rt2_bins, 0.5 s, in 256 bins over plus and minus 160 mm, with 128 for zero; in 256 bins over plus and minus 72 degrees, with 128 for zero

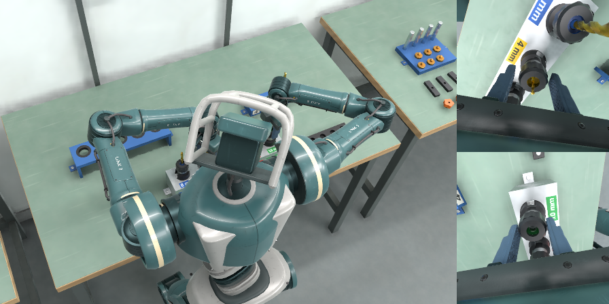R 346 -325 941, 0 0 -100, -100 -5 0, 41. L 343 -80 938, 0 0 -100, 94 34 0, 52. Base. Camera -484 335 2307, 49 -29 -82, -44 -89 6

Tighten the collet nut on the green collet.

0 128 128 128 128 128 77 135 128 128 128 128 128 233 134 128 128 128
